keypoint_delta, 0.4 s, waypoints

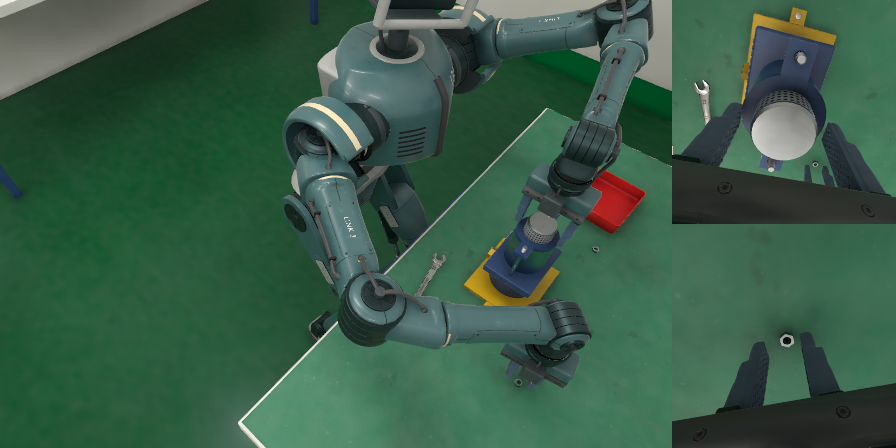R 348 879 320, 0 100 0, 84 0 -54, 30. L 386 716 543, -1 100 0, 75 0 -66, 76. Base. Camera 912, 0 79 61, 100 0 0

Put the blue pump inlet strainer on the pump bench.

R430463554501500501501500501 L500502501466499529533499470 B500500500
